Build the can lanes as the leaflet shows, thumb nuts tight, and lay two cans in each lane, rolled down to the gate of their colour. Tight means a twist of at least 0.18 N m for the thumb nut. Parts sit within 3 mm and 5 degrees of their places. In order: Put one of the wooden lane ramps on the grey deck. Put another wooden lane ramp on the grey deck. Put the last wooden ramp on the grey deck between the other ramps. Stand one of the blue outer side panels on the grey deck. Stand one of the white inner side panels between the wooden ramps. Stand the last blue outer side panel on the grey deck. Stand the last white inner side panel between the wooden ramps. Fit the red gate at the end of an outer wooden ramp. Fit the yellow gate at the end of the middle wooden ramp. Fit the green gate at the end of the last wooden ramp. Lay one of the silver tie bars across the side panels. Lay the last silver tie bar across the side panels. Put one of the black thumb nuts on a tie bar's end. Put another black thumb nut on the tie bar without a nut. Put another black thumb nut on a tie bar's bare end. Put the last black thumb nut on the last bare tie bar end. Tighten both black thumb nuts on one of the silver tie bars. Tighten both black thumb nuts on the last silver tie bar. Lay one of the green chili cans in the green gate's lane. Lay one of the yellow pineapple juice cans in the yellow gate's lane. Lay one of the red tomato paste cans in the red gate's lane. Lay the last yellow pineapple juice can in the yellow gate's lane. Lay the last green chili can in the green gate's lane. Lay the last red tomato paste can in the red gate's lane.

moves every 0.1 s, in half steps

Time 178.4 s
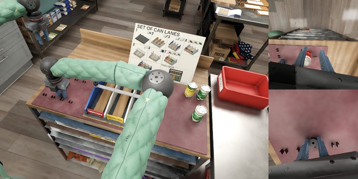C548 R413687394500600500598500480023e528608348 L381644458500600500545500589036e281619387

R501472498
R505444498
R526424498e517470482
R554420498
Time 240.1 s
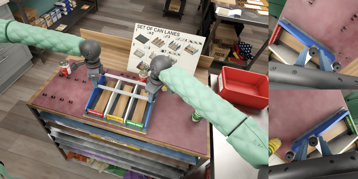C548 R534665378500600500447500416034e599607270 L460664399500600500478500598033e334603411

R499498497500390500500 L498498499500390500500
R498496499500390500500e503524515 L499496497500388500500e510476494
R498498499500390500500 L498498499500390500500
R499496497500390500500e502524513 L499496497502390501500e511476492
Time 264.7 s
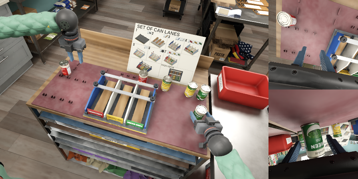C548 R595677369498534594400500498076e606639192 L435644419500600500597500476040e311613405

hold
R498496499
R497496501500500500460
R497496501500500500460
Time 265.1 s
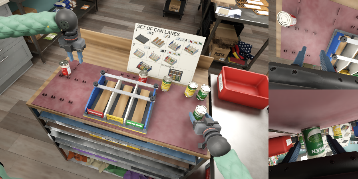C548 R595679369498534594400499498076e606640193 L434644419500600500597500476040e311613405

R498496499500500500460
R497496498498500499460
R497496498498500499460
R497496498500500500490
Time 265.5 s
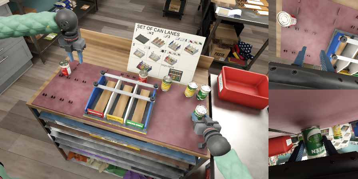C548 R595679369498534594400500498052e606640193 L435644419500600500597500476040e311613405

R497496498500500500490
R497496498500500500490
hold
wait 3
R486482501494494499500
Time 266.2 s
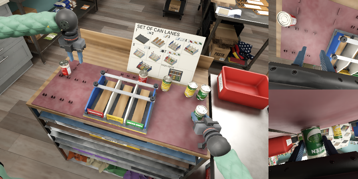C548 R595679369498534594400500498052e606640193 L435644419500600500597500476040e311613405

R474466502488490498500
R461458501480486498500e505472524
R445462499474480497500e507478533
R435468498470474497500e509482546
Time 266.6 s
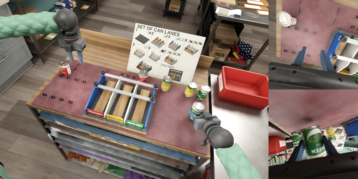C548 R588672369490547588401500488052e607635195 L434644419500600500597500476040e311613405

R432468499466470495500
R410464498456462489500
R385456498444452481500
R370450494438444472500e504404646
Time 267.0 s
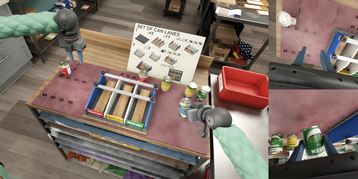C548 R570666368474572564408501462052e608626209 L435644419500600500597500476040e311613405

R370448494435442464500e491386664
R380450493442446461500e477386666
R389452493448448457500e463390662
R395466495456448452500e448394663
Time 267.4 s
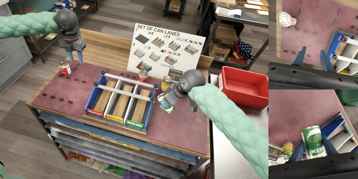C548 R545656367482597518431500428052e604603240 L434644419500600500597500476040e311613405

R396484497460448448500e434398665
R403500501466452447500e425410655
R411512503474456449500e422428644
R432518503482464458500e433450616
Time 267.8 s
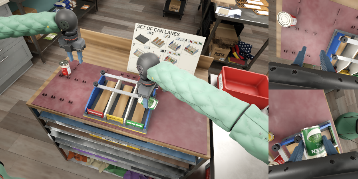C548 R524656366518598493461500408052e588583269 L434644419500600500597500476040e311613405

R456518501489476471500e452472583
R478512499495486484500e468488553
R492504498498494495500
hold
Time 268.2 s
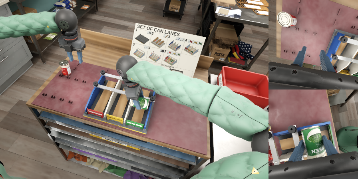C548 R518659367533594491473500404052e581578279 L434644419500600500597500476040e311613405

hold
hold
hold
hold
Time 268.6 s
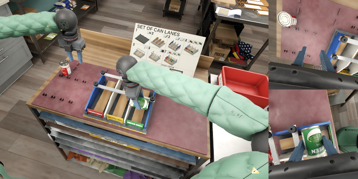C548 R518659367533594491473500404052e581578280 L434644419500600500597500476040e311613405

R503498495
hold
hold
R502496497
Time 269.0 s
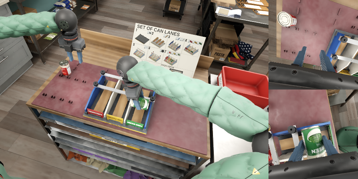C548 R518660367533594491473500404052e582578279 L434644419500600500597500476040e311613405

hold
R501500498
R499520497
R499544497
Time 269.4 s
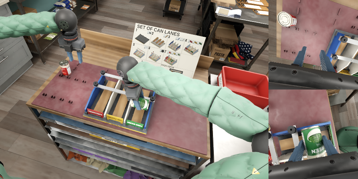C548 R518661367533594491473500404052e582579280 L434644419500600500597500476040e311613405

R500556496
R502554497
R502544497e501522523
R499534497
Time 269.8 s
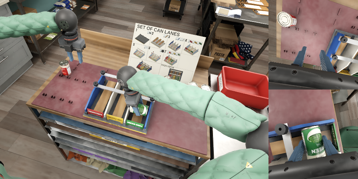C548 R519673367533594490473500404052e583584283 L434644419500600500597500476040e311613405

R499524497
R499520497
hold
R500502496
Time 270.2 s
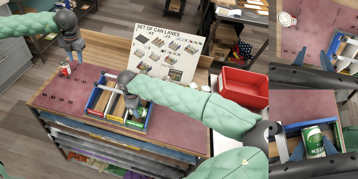C548 R518678367533594491473500404052e583586285 L434644419500600500597500476040e311613405

hold
hold
R501496498500500500510
hold
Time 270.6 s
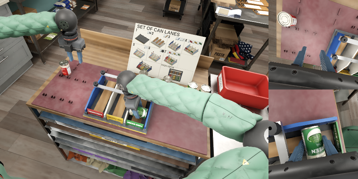C548 R518678366533594491473500404052e583586285 L434644419500600500597500476040e311613405

R501498498
hold
hold
hold
R500496496
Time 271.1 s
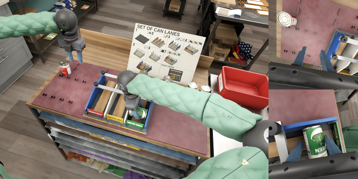C548 R518678367533594490473500404062e583586285 L434644419500600500597500476040e311613405

R496488486
R493476476
R493462471
R495450472
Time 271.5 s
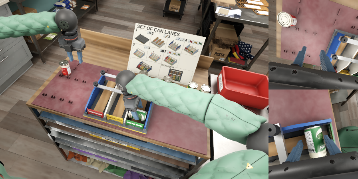C548 R517674363533594491473500404062e584584282 L434644419500600500597500476040e311613405

R496442479e494476483
R498444487
R498462495
hold
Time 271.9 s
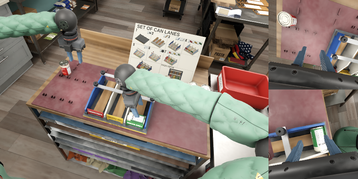C548 R517664360533594491473500404062e583579277 L434644419500600500597500476040e311613405

hold
hold
hold
hold
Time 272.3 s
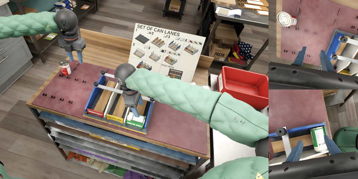C548 R517664360533594490473500404062e583579277 L434644419500600500597500476040e311613405

R500496496
R500496496
hold
hold
R512486511505510512513
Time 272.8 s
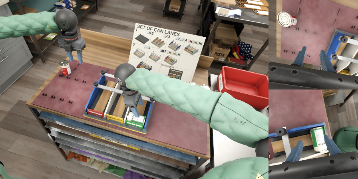C548 R517663360532594490472500404062e583579277 L434644419500600500597500476040e311613405

R525474530512520527500
R544468552520532546500
R558470569529542559500e561580440
R570476584539548565500e561588431
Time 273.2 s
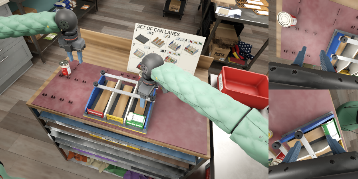C548 R526657373496600503449500414075e593590266 L434644419500600500597500476040e311613405

R572484593548550566500e556596433
R576490597555552562500e552604435
R579492597560550556500e543598439
R583494598567552549500
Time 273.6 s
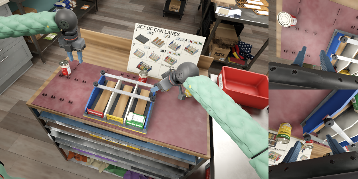C548 R542656394464581547421500439075e604609251 L434644419500600500597500476040e311613405

R586498596570552543500
R579508588566546534500
R571518574559540526500e509544496
R548518550544528515500
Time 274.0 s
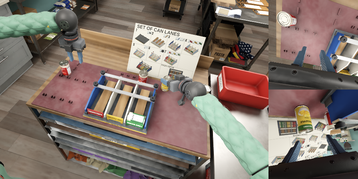C548 R559658412470544585406500467075e608622244 L435644419500600500597500476040e311613405

R527514529529518509500
R509508512516510504500
hold
hold
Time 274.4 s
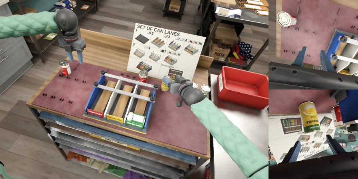C548 R561660415474534590404500473075e609625244 L434644419500600500597500476040e311613405

R496496500
R495502502
R492522507e498506524
R490546515501498498500
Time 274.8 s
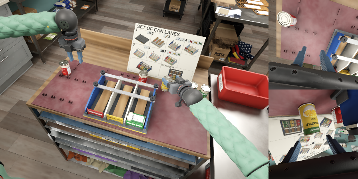C548 R560664416474534590404500472075e609625245 L434644419500600500597500476040e311613405

R489560517
R491562516
R492556514
R494544510
